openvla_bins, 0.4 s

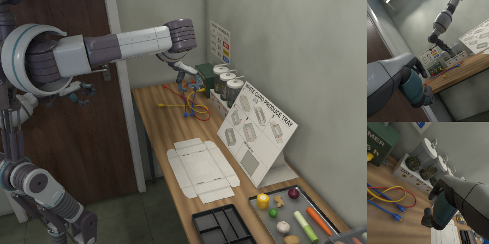R 37 -157 1723, 8 98 20, 100 -6 -8, 16, tips 24 33 133, 26 84 135, 9 54 93. L -499 -129 1792, 70 44 56, -62 77 18, 16, tips 24 -32 133, 26 -84 135, 8 -54 93. Base. Camera 1730, -6 -85 -53

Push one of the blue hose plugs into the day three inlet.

132 180 165 66 128 132 34 128 128 128 128 128 128 128 128 128 128 128 128 128 128 128 34 128 128 128 128 128 128 128 128 128 128 128 128
